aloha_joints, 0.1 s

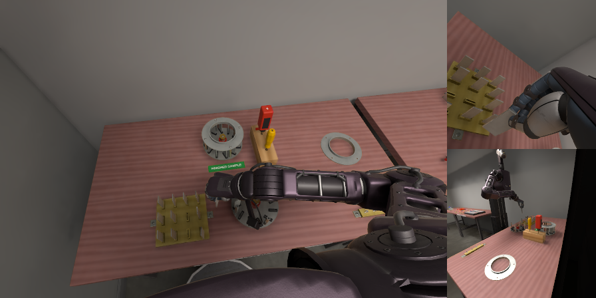R joints 28 53 -70 134 27 -48 14, 327 -49 235, 15 6 -99, 44 89 12, 0, tips 13 34 104, 20 44 105, 6 44 105, -8 34 49, -18 34 44. Torso joints 908. Base. Head -14 56. Camera 119 -20 796, 54 -13 -83, -23 -97 0
[0.487, 0.931, -1.216, 2.332, 0.474, -0.845, 0.250, 0.00, 0.013, 0.034, 0.104, 0.020, 0.044, 0.105, 0.006, 0.044, 0.105, -0.008, 0.034, 0.049, -0.018, 0.034, 0.044, 0.908, 0.000, 0.000, 0.000, -0.236, 0.986]

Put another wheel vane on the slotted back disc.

[0.226, 1.090, -1.080, 2.406, 0.171, -0.730, 0.476, 0.01, 0.015, 0.047, 0.099, 0.018, 0.037, 0.102, 0.004, 0.038, 0.102, -0.008, 0.034, 0.048, -0.018, 0.035, 0.043, 0.908, 0.000, 0.000, 0.000, -0.236, 0.986]
